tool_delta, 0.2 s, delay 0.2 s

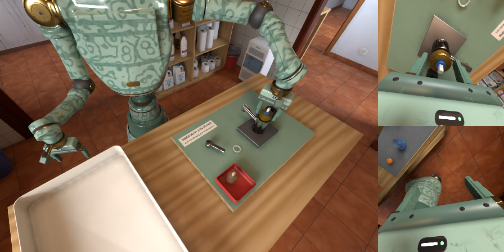R -509 718 386, 0 100 0, -99 0 -17, 110. L 340 526 497, 0 100 1, -82 -1 58, 63. Base. Camera 1505, 2 78 63, 100 -3 0

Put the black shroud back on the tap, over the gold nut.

R500500500 L496500442501500486513 B500500500
